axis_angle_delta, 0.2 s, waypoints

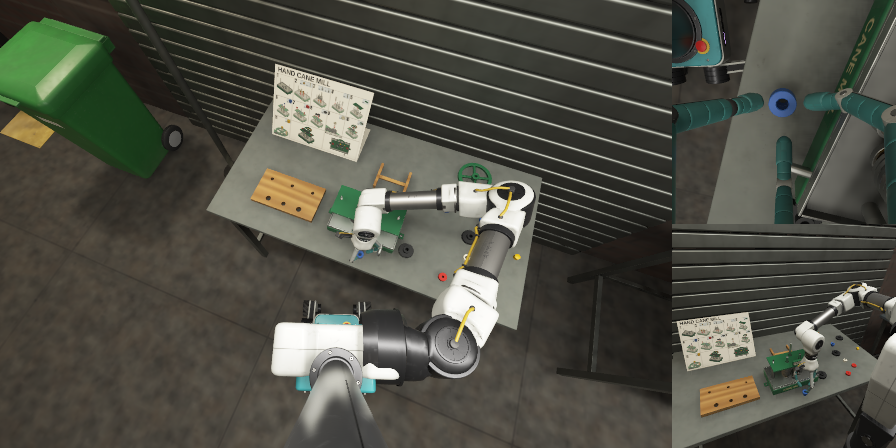R 345 -86 62, 0 0 -100, 85 -53 0, 42, tips 0 -27 199, 23 13 200, -23 14 199. Base. Camera 34 -5 1147, 36 1 -93, 3 -100 0

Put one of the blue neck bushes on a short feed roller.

position: -0.1 0.0 -1.4; rotation: 0.13 0.11 0.99 0.5; gripper: 4.2; thumb: 0.0 0.0 0.0; index: 0.0 0.0 0.0; middle: 0.0 0.0 0.0
base: 0.0 0.0 0.0
